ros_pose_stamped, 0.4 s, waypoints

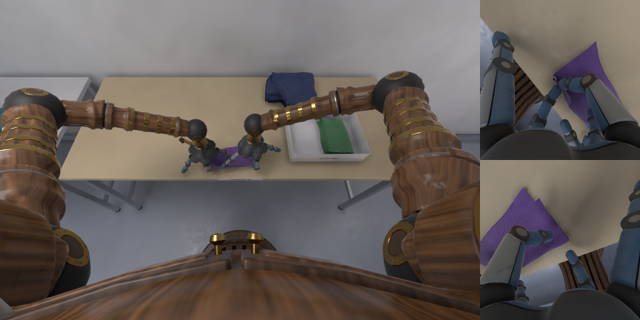R 552 -73 844, 0 -1 -100, -96 -28 0, 45, tips 0 -33 179, 146 0 158, 0 32 178, -146 0 157. L 541 147 833, 0 0 -100, 96 28 0, 0, tips 0 10 175, 123 0 175, 0 -8 173, -115 0 177. Base. Camera 102 -1 1701, 46 -2 -89, -3 -100 0
right_pose: {position: {x: 0.5515, y: -0.0729, z: 0.8439}, orientation: {x: 0.801, y: -0.598, z: 0.004, w: 0.001}}
right_gripper: {position: 0.0451}
right_thumb: {thumb_x: 0.0000, thumb_y: -0.0326, thumb_z: 0.1786}
right_index: {index_x: 0.1460, index_y: 0.0000, index_z: 0.1577}
right_middle: {middle_x: 0.0000, middle_y: 0.0321, middle_z: 0.1783}
right_ring: {ring_x: -0.1461, ring_y: 0.0000, ring_z: 0.1574}
left_pose: {position: {x: 0.5408, y: 0.1472, z: 0.8329}, orientation: {x: 0.598, y: 0.802, z: -0.002, w: 0.000}}
left_gripper: {position: 0.0000}
left_thumb: {thumb_x: 0.0000, thumb_y: 0.0103, thumb_z: 0.1748}
left_index: {index_x: 0.1226, index_y: 0.0000, index_z: 0.1750}
left_middle: {middle_x: 0.0000, middle_y: -0.0084, middle_z: 0.1735}
left_ring: {ring_x: -0.1153, ring_y: 0.0000, ring_z: 0.1770}
base: {forward: 0.0000, left: 0.0000, turn_left: 0.000}

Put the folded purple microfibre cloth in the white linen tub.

right_pose: {position: {x: 0.5591, y: -0.1246, z: 0.9016}, orientation: {x: 0.754, y: -0.657, z: 0.004, w: 0.000}}
right_gripper: {position: 0.0447}
right_thumb: {thumb_x: 0.0000, thumb_y: -0.0327, thumb_z: 0.1786}
right_index: {index_x: 0.1459, index_y: 0.0000, index_z: 0.1577}
right_middle: {middle_x: 0.0000, middle_y: 0.0322, middle_z: 0.1783}
right_ring: {ring_x: -0.1463, ring_y: 0.0000, ring_z: 0.1578}
left_pose: {position: {x: 0.5402, y: 0.1470, z: 0.8332}, orientation: {x: 0.693, y: 0.720, z: -0.001, w: 0.002}}
left_thumb: {thumb_x: 0.0000, thumb_y: 0.0049, thumb_z: 0.1712}
left_index: {index_x: 0.1290, index_y: 0.0000, index_z: 0.1701}
left_middle: {middle_x: 0.0000, middle_y: 0.0010, middle_z: 0.1675}
left_ring: {ring_x: -0.1158, ring_y: 0.0000, ring_z: 0.1773}
base: {forward: 0.0000, left: -0.0001, turn_left: 0.000}
